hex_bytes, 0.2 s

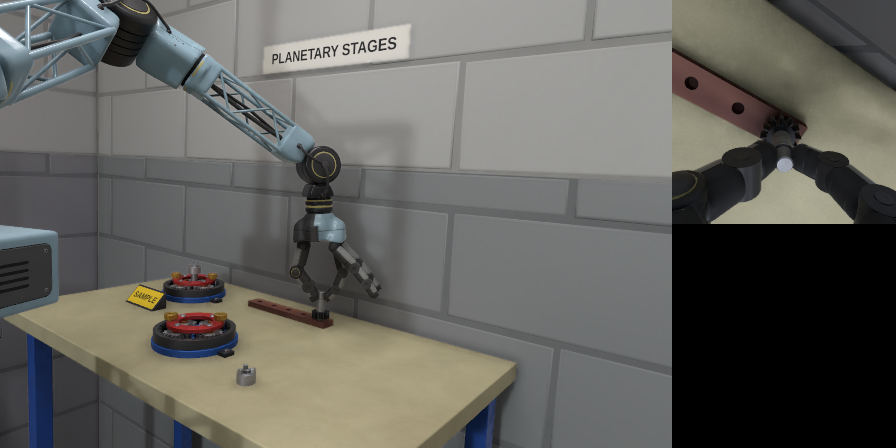R -19 272 1074, 7 100 -1, 98 -7 -16, 7, tips 0 -16 176, 30 118 162, 0 14 178, -30 118 162. Base. Camera 348, 1 11 99, 100 -5 0

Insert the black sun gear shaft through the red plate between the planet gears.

8018027DA800800800FFF8008147FB8007C98318007ED7FB8007BF835800800800
